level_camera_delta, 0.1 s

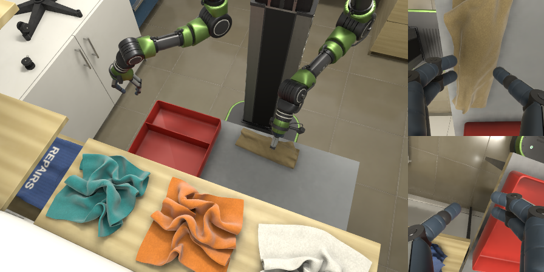R -390 1017 789, 0 100 0, 100 0 0, 40, tips 0 -29 145, 12 28 146, -12 28 146. L 205 1092 567, -1 100 -3, -44 -3 -90, 47, tips 0 32 145, 12 -33 146, -12 -33 146. Base. Camera 1183, -7 88 48, 100 8 0

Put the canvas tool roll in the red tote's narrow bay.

R500500500500500500501t500500500i500500500m500500500 L501520502498504501504t500503501i500499501m500499501
